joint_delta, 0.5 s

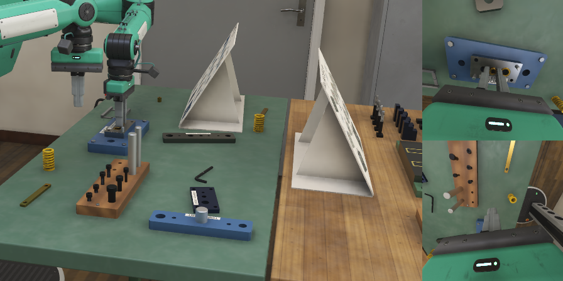R joints 98 68 -87 119 -83 97 -51, 485 -339 184, 0 0 -100, -97 -23 0, 0. L joints 88 10 -97 97 87 -83 85, 513 -69 54, 1 -1 -100, -4 -100 1, 17. Torso joints 622. Base. Camera 931 -1635 582, -10 94 -34, 99 12 5

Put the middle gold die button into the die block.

L500499500499501499500512 B500500500
